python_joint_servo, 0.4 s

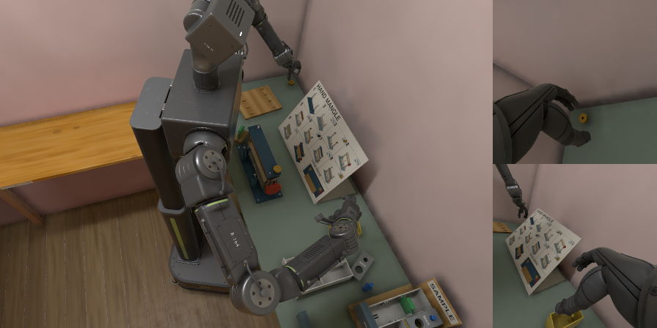R joints 52 56 -71 101 111 -36 -33, 483 -119 1093, -10 42 -90, 56 78 29, 67, tips 13 0 105, 20 79 106, 5 79 106, -8 34 55, -18 33 50. L joints 4 94 -59 93 19 -33 119, 325 630 976, 2 4 -100, -56 -83 -4, 46, tips 13 -10 105, 20 -69 105, 5 -69 105, -8 -34 55, -18 -33 50. Torso joints 928. Base. Camera 205 -616 2050, -3 55 -83, 99 11 3
right.servo_j([0.908, 0.983, -1.237, 1.769, 1.942, -0.627, -0.574])
right.gripper.move(0.067)
right.move_thumb(0.013, 0.000, 0.105)
right.move_index(0.020, 0.079, 0.106)
right.move_middle(0.005, 0.079, 0.106)
right.move_ring(-0.008, 0.034, 0.055)
right.move_little(-0.018, 0.033, 0.050)
left.servo_j([0.070, 1.638, -1.021, 1.622, 0.329, -0.582, 2.075])
left.gripper.move(0.046)
left.move_thumb(0.013, -0.010, 0.105)
left.move_index(0.020, -0.069, 0.105)
left.move_middle(0.005, -0.069, 0.105)
left.move_ring(-0.008, -0.034, 0.055)
left.move_little(-0.018, -0.033, 0.050)
torso.move(0.928)
base.move(0.000, 0.000, 0.000)

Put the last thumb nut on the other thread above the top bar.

right.servo_j([0.909, 0.983, -1.238, 1.769, 1.941, -0.626, -0.572])
right.move_little(-0.018, 0.033, 0.049)
left.servo_j([0.094, 1.520, -0.991, 1.422, 0.456, -0.571, 1.951])
left.gripper.move(0.054)
left.move_thumb(0.013, -0.006, 0.105)
left.move_index(0.020, -0.072, 0.105)
left.move_middle(0.005, -0.072, 0.105)
left.move_little(-0.017, -0.033, 0.049)
